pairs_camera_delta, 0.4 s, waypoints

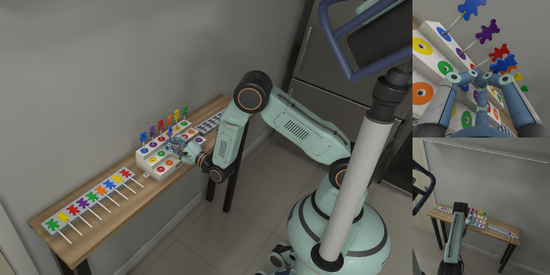R -144 11 1231, -79 -44 42, 58 -76 31, 1, tips 0 -7 146, -7 -1 133, -8 8 146. Base. Camera 908, 9 -77 -64

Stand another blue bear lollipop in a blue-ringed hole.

position x=-1 y=+8 z=+7 grip=-1 thumb thumb_x=+0 thumb_y=+11 thumb_z=-6 index index_x=+1 index_y=-2 index_z=+0 middle middle_x=+9 middle_y=-9 middle_z=-6
